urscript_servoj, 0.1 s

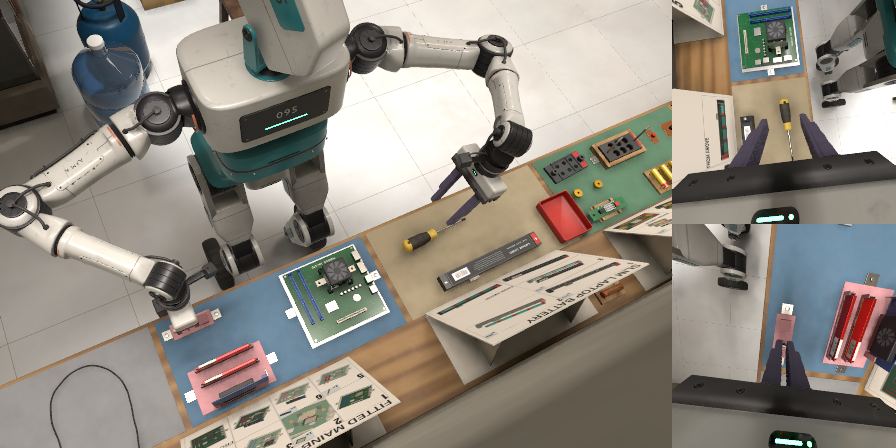R joints 71 78 -80 121 -99 84 -46, 367 -352 59, 2 0 -100, 100 -1 2, 8. L joints 71 70 -57 107 -76 94 -52, 415 291 184, 0 -34 -94, -100 -1 0, 59. Torso joints 351. Base. Camera 770 -302 1335, -34 27 -90, 46 89 9
servoj([1.2386, 1.3604, -1.3983, 2.1147, -1.7278, 1.4631, -0.8040]) # right
rq_move(240) # right
servoj([1.2369, 1.2292, -0.9938, 1.8738, -1.3190, 1.6436, -0.9003]) # left
rq_move(138) # left
set_torso([0.351])
set_base([0.000, 0.000, 0.0000])

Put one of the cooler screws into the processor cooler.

servoj([1.3418, 1.3038, -1.4214, 2.2209, -1.7501, 1.5090, -0.6436]) # right
rq_move(254) # right
servoj([1.2382, 1.2281, -0.9936, 1.8722, -1.3188, 1.6451, -0.9002]) # left
set_base([0.000, 0.000, -0.0001])
